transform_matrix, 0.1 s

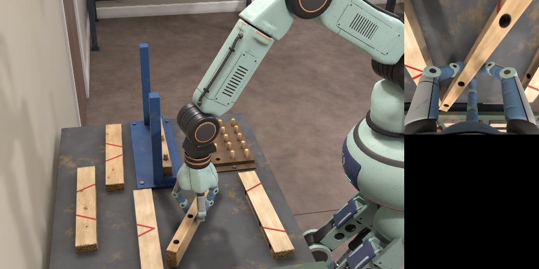R 477 193 48, 0 0 -100, -94 34 0, 26, tips 0 -24 146, 16 11 144, -16 11 144. Base. Camera 488 1095 876, -2 -83 -56, -100 2 1
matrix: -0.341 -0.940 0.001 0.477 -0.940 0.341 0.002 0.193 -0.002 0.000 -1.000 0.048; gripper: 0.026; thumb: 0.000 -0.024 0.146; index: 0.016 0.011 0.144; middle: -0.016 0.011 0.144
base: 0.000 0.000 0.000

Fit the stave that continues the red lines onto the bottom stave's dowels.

matrix: -0.399 -0.917 0.019 0.475 -0.917 0.399 0.001 0.184 -0.009 -0.017 -1.000 0.082; gripper: 0.010; thumb: 0.000 -0.012 0.142; index: 0.009 0.005 0.141; middle: -0.009 0.005 0.141
